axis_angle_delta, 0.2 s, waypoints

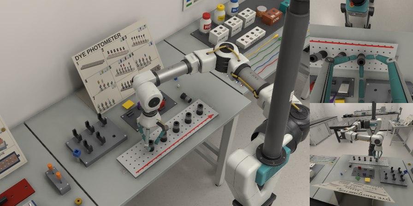R 479 82 54, 0 0 -100, 41 91 0, 33, tips 0 -23 200, 20 11 199, -20 12 200. Base. Camera -278 704 1406, 51 -43 -75, -65 -76 0

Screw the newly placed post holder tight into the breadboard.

position: -0.1 0.0 0.0; rotation: 0.11 0.11 -0.99 0.5; gripper: 2.5; thumb: 0.0 0.5 0.0; index: -0.4 -0.2 0.0; middle: 0.5 -0.3 0.0
